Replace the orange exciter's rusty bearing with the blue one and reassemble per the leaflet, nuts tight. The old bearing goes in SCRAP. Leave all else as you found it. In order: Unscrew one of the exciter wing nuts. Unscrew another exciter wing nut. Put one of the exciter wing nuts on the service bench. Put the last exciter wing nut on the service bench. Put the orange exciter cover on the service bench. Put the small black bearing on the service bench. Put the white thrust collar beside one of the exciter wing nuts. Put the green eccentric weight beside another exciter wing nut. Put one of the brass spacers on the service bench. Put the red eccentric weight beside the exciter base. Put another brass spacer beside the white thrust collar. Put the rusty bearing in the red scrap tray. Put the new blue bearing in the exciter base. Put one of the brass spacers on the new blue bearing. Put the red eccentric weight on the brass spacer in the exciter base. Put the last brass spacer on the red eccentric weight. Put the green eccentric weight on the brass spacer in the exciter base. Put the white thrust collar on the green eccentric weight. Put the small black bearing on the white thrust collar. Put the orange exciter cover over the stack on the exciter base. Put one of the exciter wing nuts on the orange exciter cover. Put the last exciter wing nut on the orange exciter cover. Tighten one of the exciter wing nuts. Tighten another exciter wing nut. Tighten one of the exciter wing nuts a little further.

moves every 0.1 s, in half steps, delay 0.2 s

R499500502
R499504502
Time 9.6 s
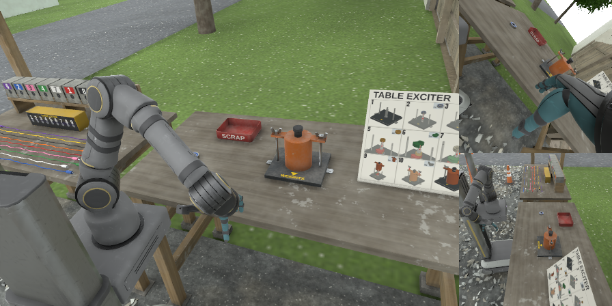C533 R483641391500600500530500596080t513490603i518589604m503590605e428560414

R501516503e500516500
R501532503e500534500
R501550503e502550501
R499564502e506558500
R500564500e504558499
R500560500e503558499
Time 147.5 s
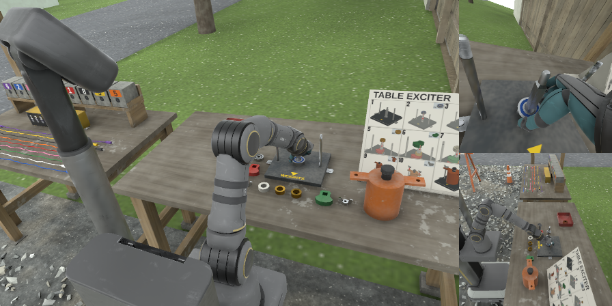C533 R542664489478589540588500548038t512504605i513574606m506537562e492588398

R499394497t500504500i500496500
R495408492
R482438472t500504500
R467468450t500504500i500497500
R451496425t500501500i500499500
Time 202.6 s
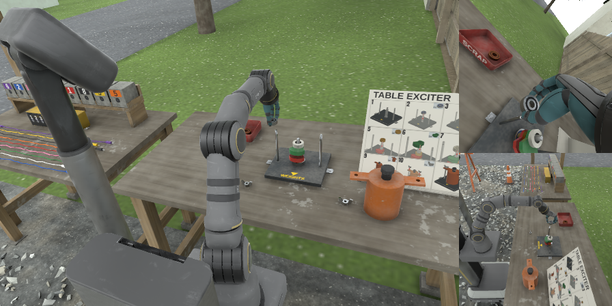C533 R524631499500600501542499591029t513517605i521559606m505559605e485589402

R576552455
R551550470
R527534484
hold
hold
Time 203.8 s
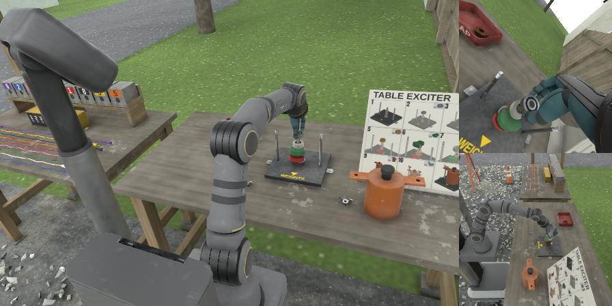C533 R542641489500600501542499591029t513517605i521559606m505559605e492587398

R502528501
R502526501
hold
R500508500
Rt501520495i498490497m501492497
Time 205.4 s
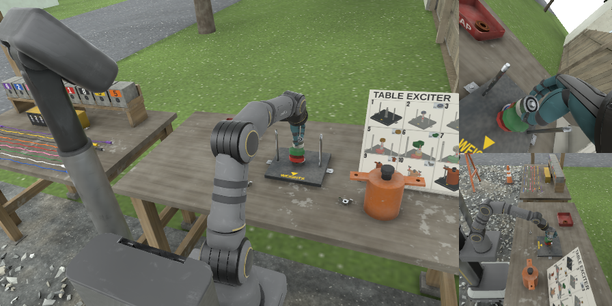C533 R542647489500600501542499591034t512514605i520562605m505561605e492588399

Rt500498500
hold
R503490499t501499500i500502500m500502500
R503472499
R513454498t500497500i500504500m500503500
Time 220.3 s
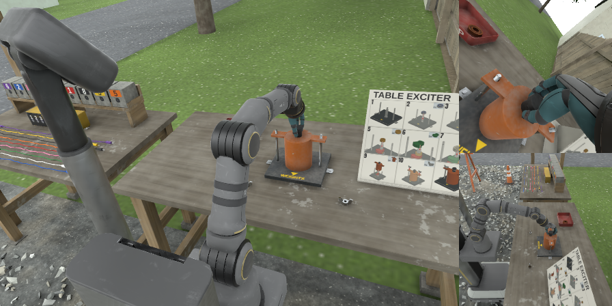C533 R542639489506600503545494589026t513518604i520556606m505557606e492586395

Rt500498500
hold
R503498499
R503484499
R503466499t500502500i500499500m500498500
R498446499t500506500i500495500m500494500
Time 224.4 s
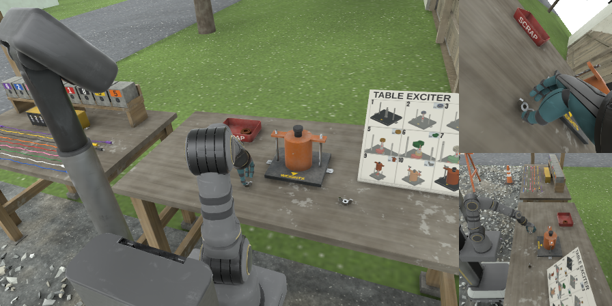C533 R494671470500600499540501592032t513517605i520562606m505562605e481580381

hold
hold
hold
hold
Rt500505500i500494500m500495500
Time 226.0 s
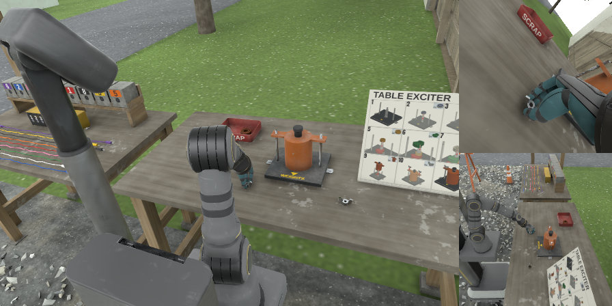C533 R493674470500600499539501592013t512523604i520550605m505548606e481581382

Ri499493498m500497498
hold
Rm500496498
hold
hold
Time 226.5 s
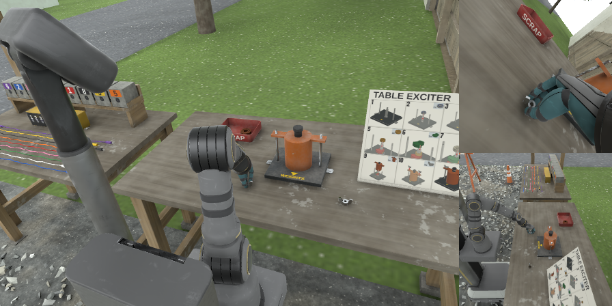C533 R493674470500600499540501592010t512526604i521548606m505550605e481581382

R502480501t502509498i498494498m500496499
R504456501i498495498m500497499
R512426509t502508498
R521404518
R537392533500502500500
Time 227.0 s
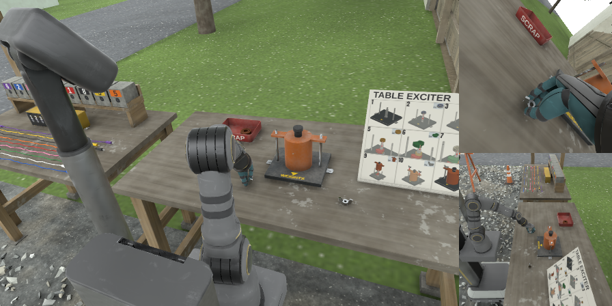C533 R494670470500600499540501592011t512526605i520549606m505550605e481581381

R551388546t501508498
R565392556
R575398564500502500500i499495499m500498499
R581406570
R584414573
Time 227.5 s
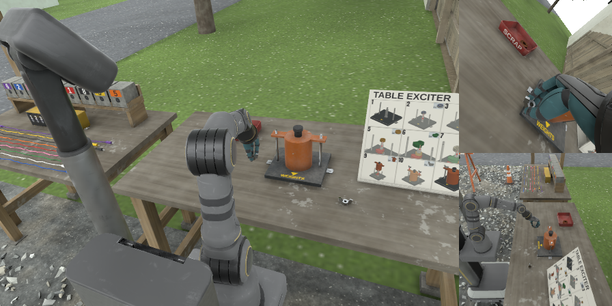C533 R503649478500600499541501591011t512526605i520549606m505550605e481580378

R586424574
R583436571503502499500
R570460560
R552482545
R531494526
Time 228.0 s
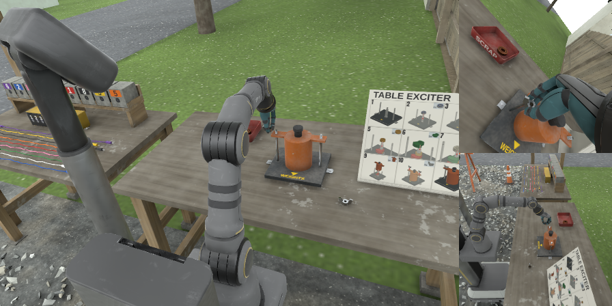C533 R519633493500600499542501591011t512526605i520549606m505550605e487584392

hold
R505500504
Rt502507498
hold
hold
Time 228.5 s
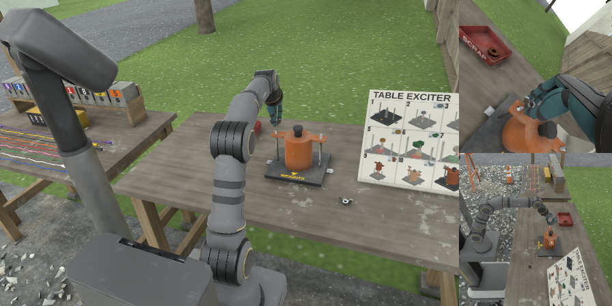C533 R524632497500600500542500591011t512526605i520549606m505550605e491588398

hold
hold
R500498500
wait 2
R500510500
R500522500
R500528500
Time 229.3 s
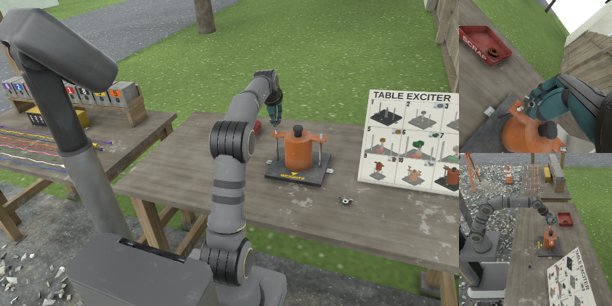C533 R524632497500600500542500591011t512526604i520549606m505550605e491587398

R500526500
R500520500
R501518498
R501516498
R501514498
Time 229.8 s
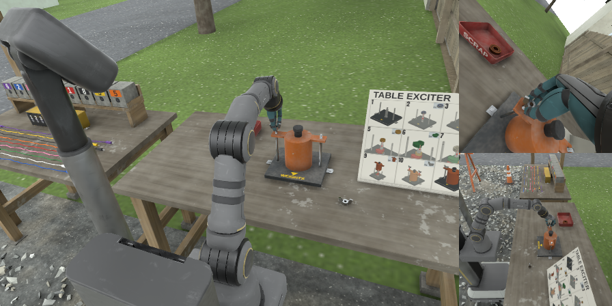C533 R524637497500600500542500591011t512526604i520549606m505550605e491587398

R500512500
R500506500
hold
hold
Rt501505499i499496498
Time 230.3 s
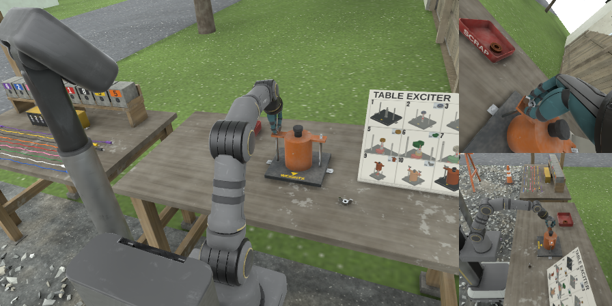C533 R524639497500600500542500591011t513526604i520549606m505551605e490587398

Rt500502500i500499500m500499500
Rt500499500i500501500m500501500
Rt500499500i500501500m500501500
Rt500498500i499502500m500502500
Rt500497500i499502500m500502500
Rt500494500i499506500m500506500
Rt500496500i500508499m500506499
Rt501498500i500506499m500503500
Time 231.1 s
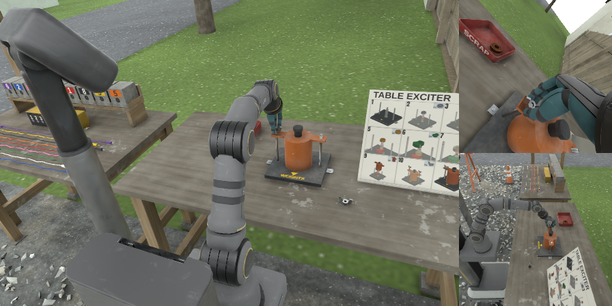C533 R524639497500600500542500591017t512523605i520552607m505554606e490587398

hold
R503496499t500499500i500502500m500501500
R502480501t500498500m500502500
R503462499
R505444493t500498500i500502500m500502500
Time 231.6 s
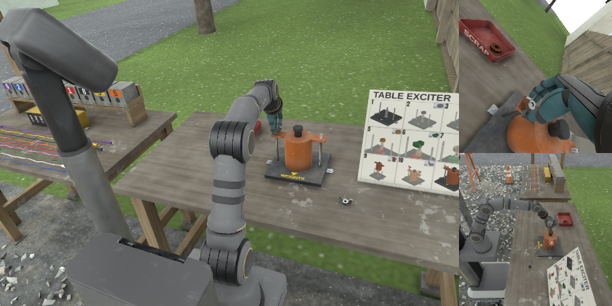C533 R524639497500600500542500591027t513520605i520559606m506559605e490587398

R512436485t500498500
R525442467
R539458446
R556480423
R567500405
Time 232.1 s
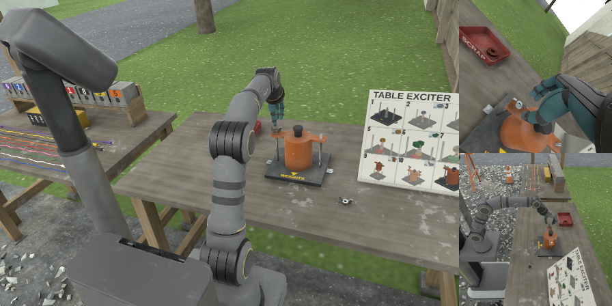C533 R526628494500600500542500591031t512517605i520561606m506561605e491587397

R574518397
R575530393499502502500
R575540395
R574546397
R573552399
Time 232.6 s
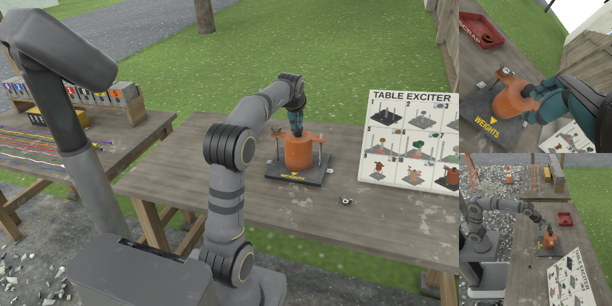C533 R540630475500600500542500591031t512517605i520561606m506561605e490582385

R572558401
R570562402
R569568404
R566572407
R565578411
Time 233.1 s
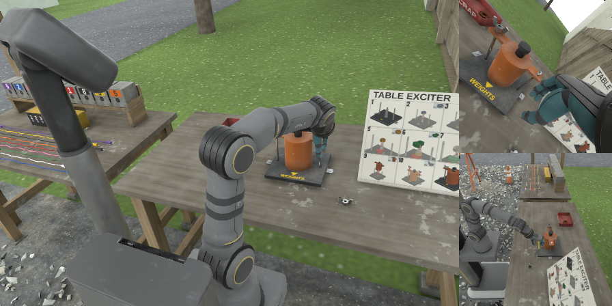C533 R554641454499600500542500591031t512517605i520561606m506561605e489581378

R557582421
R548584432
R534576453
R522562470
R509538486
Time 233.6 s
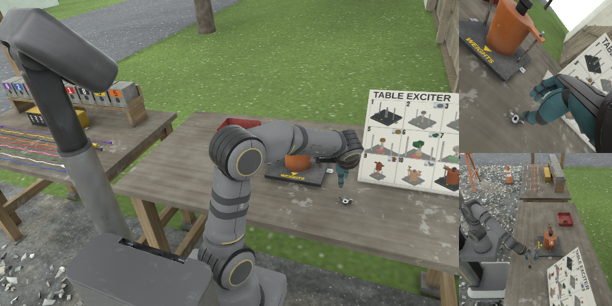C533 R566657438499600500542500591031t512517605i520561606m506561605e493581378

R504518495
hold
hold
hold
R501520503501500498500
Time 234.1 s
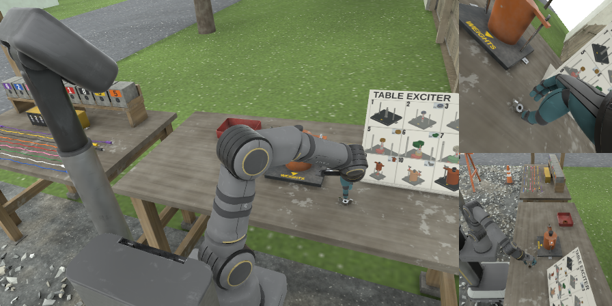C533 R568664435499600500543500591032t512517605i520561606m506561605e497582379

R501538503501498498500
R501548503501496498500
R501546503
R501538503
R499532502
hold
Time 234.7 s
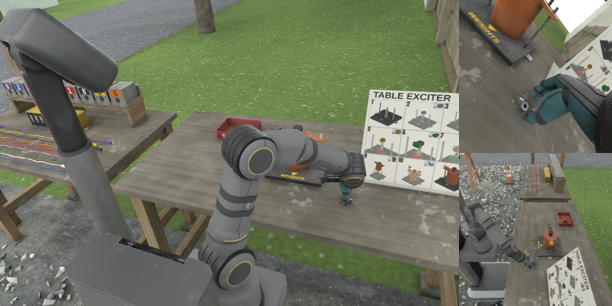C533 R568670435500600500541500591032t512517605i520561606m506561605e499584380

R500510500
hold
hold
hold
Rt500506500i500494500m500495500
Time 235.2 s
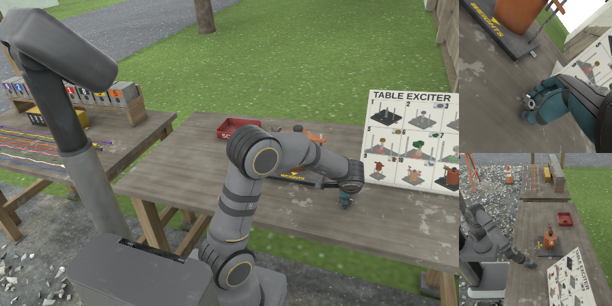C533 R568674435500600500541500591031t512517605i520561606m506561605e501584381

hold
Ri500493500m500494500
Rt500505500i500493500m500494500
Rt500504500i500493500m500494500
Rt500504500i500493500m500494500
Rt500501500i500496500m500494500
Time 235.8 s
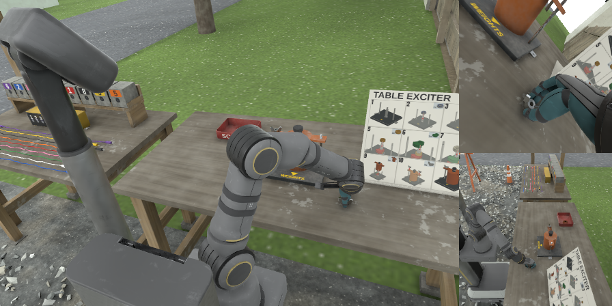C533 R568674435500600500541500591018t513523605i520554606m506555606e501584381

Rt500500499i500498499m500494500
Rt501506499i499495499m500498499
Rt501511497i499494498m500498498
Rt501514497i499493498m499498498
Rt501511497i499494498
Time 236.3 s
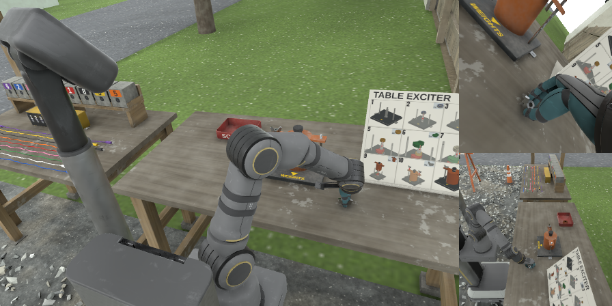C533 R568674435500600500541500591013t512523605i520549606m506548606e501584381

hold
Rm500496498
Rt502509498
hold
hold
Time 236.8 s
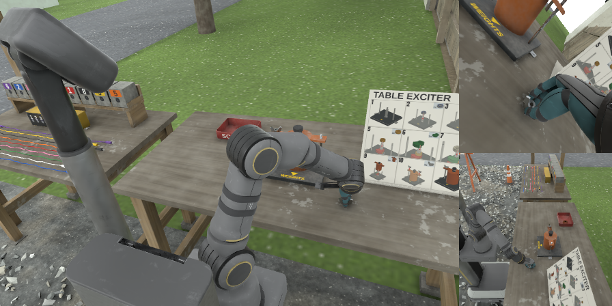C533 R568674435500600500541500591011t512526604i521549606m505549605e501584381

hold
hold
R501502503
hold
hold
Rt502511497
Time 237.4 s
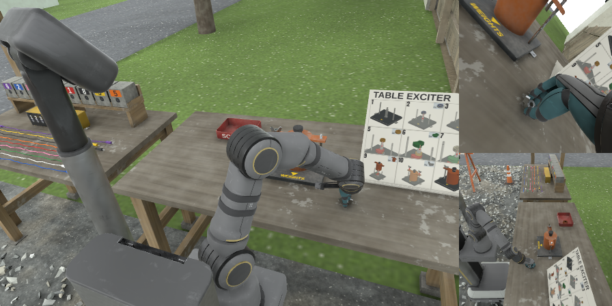C533 R568674435500600500541500591011t512525605i521548606m505549605e501584381

Rt502512496i498494497
Rt502514496i498493497m500495498
hold
R500490500t501508498i499495499m500497499
R500472500
R500448506t501507499m500498499
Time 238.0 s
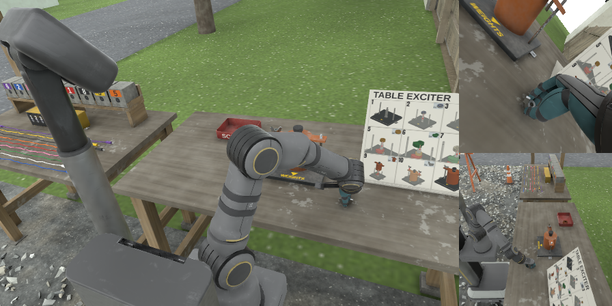C533 R568674435500600500541500591011t512525605i520549606m505549605e501584381

R499426515t501506499i499495498
R495410530
R490400550t501506498
R485400569i499497499m500499499
R484404584
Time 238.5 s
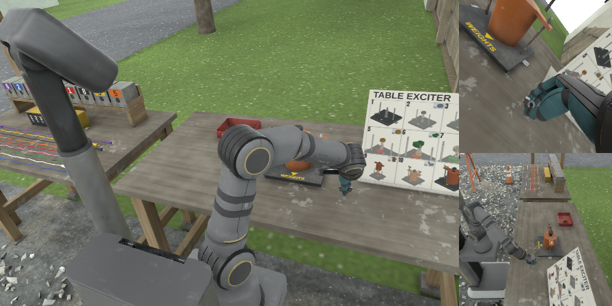C533 R567662438500600500541500591011t512525605i521548606m505549605e497583380

R483410592t501506499
R483416600500502500500i499496499
R481422604
R480428608
R480436608
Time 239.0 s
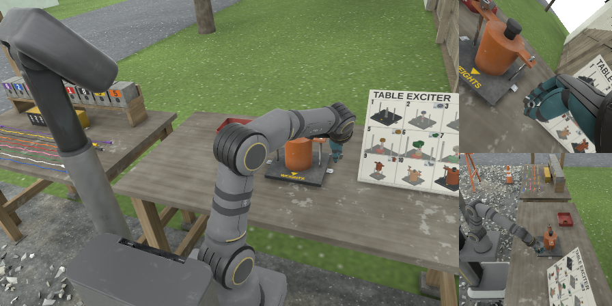C533 R564643456500600500541500591012t512525605i521549606m505550605e495583382

R481448604t501507498m500498499
R484466590i499495498
R487486570
R492498546500502500500
R496502524t502506499i499496499m500498500
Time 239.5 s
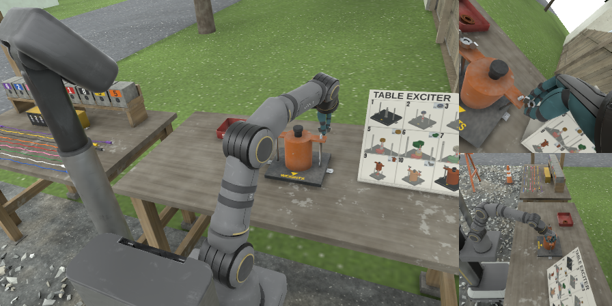C533 R560632477500600499542500591011t512525605i521549606m506550605e499587393

Rt502505499
hold
Rt501506499
hold
hold
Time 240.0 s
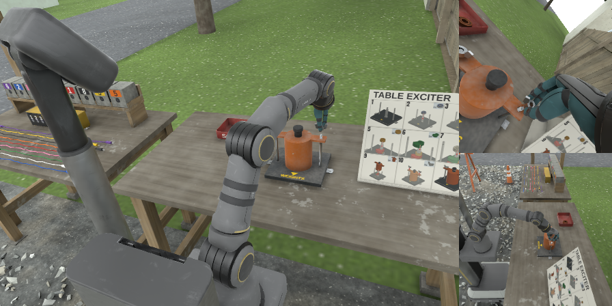C533 R559632481500600499543500591012t513525605i521549606m506550606e500589397

hold
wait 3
R503512499
R503522499
R504526499
R502524501
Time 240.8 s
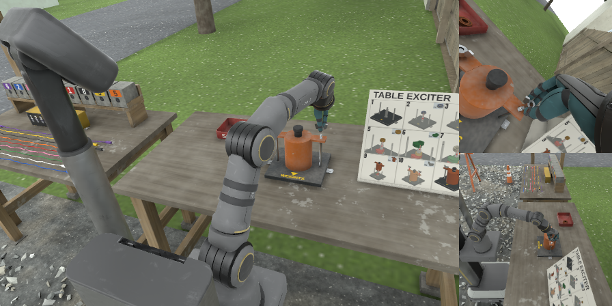C533 R559633481500600500542500591012t513525605i521549606m506550606e500589397

R502520501
R502518501
R500516500
R500514500
R500510500
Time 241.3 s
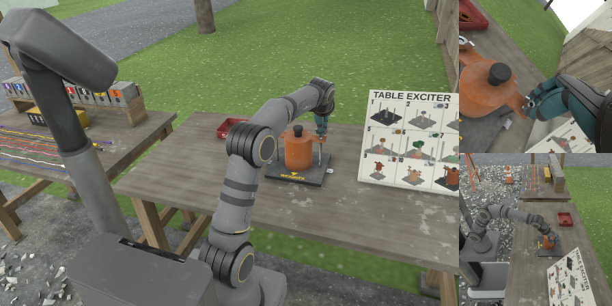C533 R560638481500600500542500591012t513525605i521549606m506550606e500589397

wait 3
Rt501503499i499498499m500499499
Rt500499500i500499500m500499500
Ri500501500m500501500
Rt500498500i500502500m500502500
Rt500498500i500502500m500503500
Rt500497500i500503500m500503500
Rt500495500i499508500m500507500
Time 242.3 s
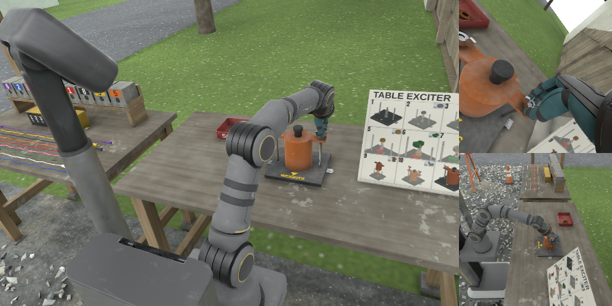C533 R560639481500600500542500591015t512524605i521551606m506551606e500589397

Rt500498499i499507499
hold
Rt500501500m500501500
R502490501t500498500i500502500m500502500
R502472501
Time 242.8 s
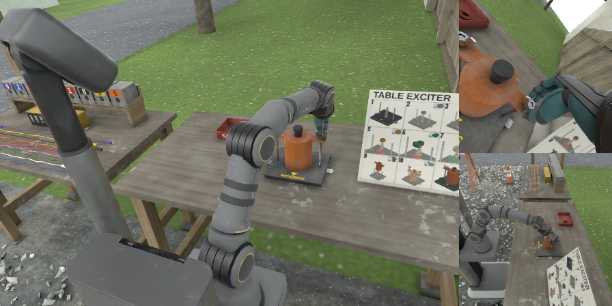C533 R560639481500600500542500591026t512520604i520558605m506558606e500589397

R501460496504500499500
R498456493509500499500
R494462483516500497500
R490474475525500496500
R488484470527500495500
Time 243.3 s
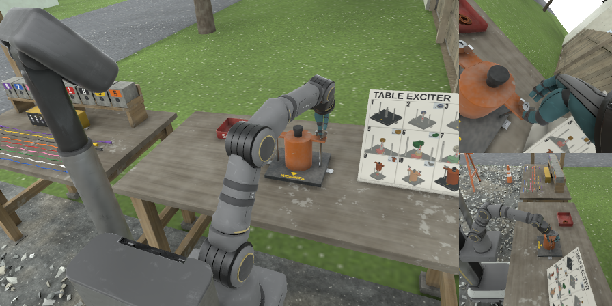C533 R560634481501600501543498591029t512518604i520560605m506560606e500589396

R489490471525500496500
R492494480518500498500
hold
R499500496
hold
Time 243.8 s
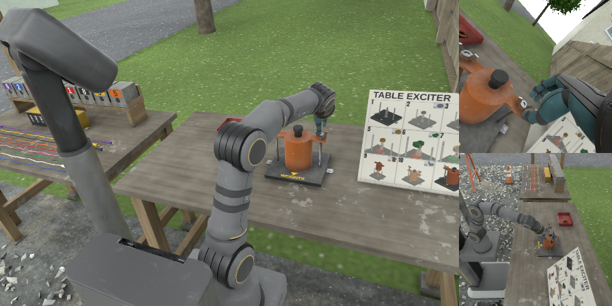C533 R558631476503598518542483589029t512518604i520560605m506560606e495584386

hold
hold
Rt504502501i500504500
Rt524513499i501519499m500510502
Rt540530488i502538493m500535501
Rt539545474i502546484m499550493
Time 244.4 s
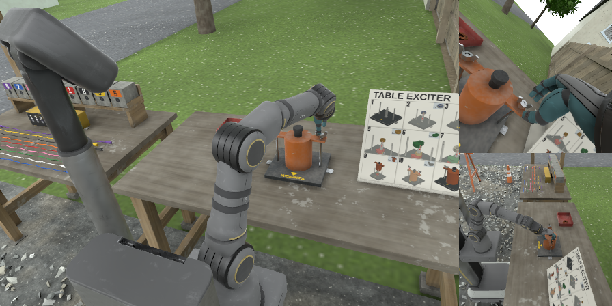C533 R558631475503598519542481589030t513518604i520561605m506560606e494583385

Rt518552464i501538480m498550482
Rt496543468i500519487
Rt488525482i500508493
Rt494507495i499499501m499503497
Rt497495505i494482514m499482511
